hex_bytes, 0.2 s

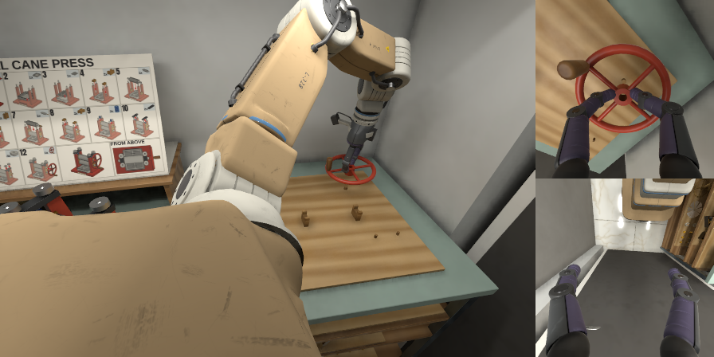R 347 181 -248, 0 100 0, -17 0 99, 126, tips 0 -74 146, 0 74 147. L 239 380 580, -2 99 12, 60 -9 80, 18, tips 0 15 144, 0 -20 145. Base. Head 80 36. Camera 479, 0 59 81, 100 0 0

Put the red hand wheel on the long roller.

7F48087FF8078038000008008008008008008007FE80E808800800800F8D8008008008008008007257827AC800800
